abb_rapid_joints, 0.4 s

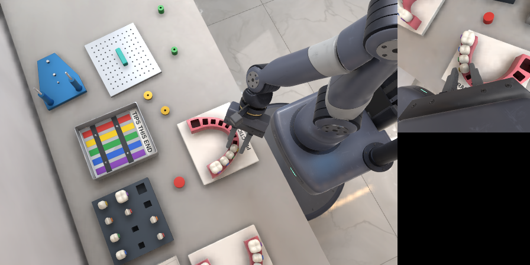R joints 39 12 134 58 45 52, 320 -40 916, 45 41 -79, 67 -74 0, 29. Torso joints 470. Base. Camera 512 128 1868, -11 -25 -96, -91 41 0
MoveAbsJ [39.5,11.7,134.3,58.2,45.2,51.7], vmax, fine, tool0;
g_MoveTo 29.1;
Set_torso [470.3];
Set_base [0.0,0.0,0.0];

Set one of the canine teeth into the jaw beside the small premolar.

MoveAbsJ [39.4,9.5,133.5,55.6,46.8,55.5], vmax, fine, tool0;
g_MoveTo 37.0;
Set_base [-0.1,-0.1,0.0];
